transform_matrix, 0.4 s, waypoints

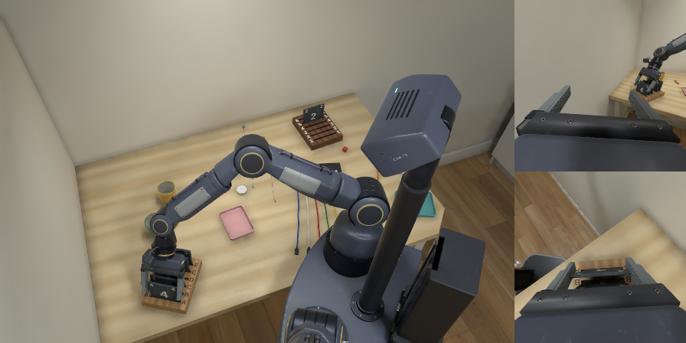R 521 176 82, -13 53 -84, 97 23 0, 94. L 211 502 279, 98 -19 -7, -20 -97 -16, 110. Base. Camera 4 587 1320, 28 -58 -76, -91 -42 -1
right matrix: -0.195 0.972 -0.128 0.521 0.814 0.233 0.532 0.176 0.547 0.000 -0.837 0.082; gripper: 0.094
left matrix: 0.039 -0.202 0.979 0.211 -0.166 -0.967 -0.193 0.502 0.985 -0.155 -0.071 0.279; gripper: 0.110
base: 0.000 0.000 0.000

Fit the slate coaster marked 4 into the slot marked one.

right matrix: -0.196 0.972 -0.126 0.522 0.814 0.233 0.532 0.165 0.546 0.001 -0.838 0.188; gripper: 0.079
left matrix: 0.038 -0.202 0.979 0.211 -0.167 -0.967 -0.193 0.502 0.985 -0.156 -0.070 0.279
